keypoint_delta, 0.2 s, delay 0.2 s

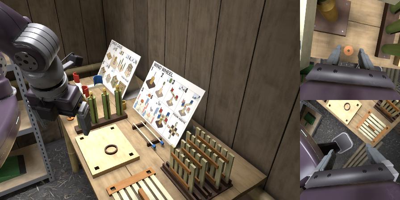R -204 336 454, -5 95 32, 98 10 -16, 94. L -443 698 1057, 38 90 22, 51 -1 -86, 54. Base. Camera 747, 0 51 86, 100 1 0

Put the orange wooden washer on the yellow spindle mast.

R500500500500500500500500500 L505530506501500501501499501
